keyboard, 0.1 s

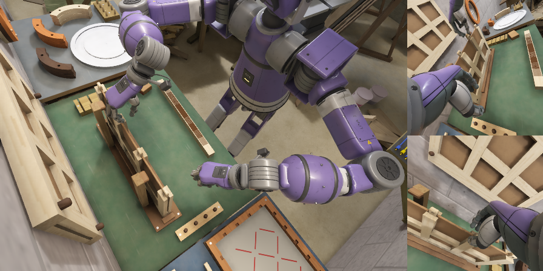R -149 612 410, 0 100 1, -85 1 -52, 20, tips 15 29 124, 24 64 125, 7 64 125, -10 40 66. L 123 676 236, 1 100 1, 95 0 -31, 44, tips 15 -17 124, 24 -76 125, 7 -76 125, -10 -40 66. Base. Camera 927, 13 85 50, 99 -15 0

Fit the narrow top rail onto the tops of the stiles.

B -1 -6 -2.9
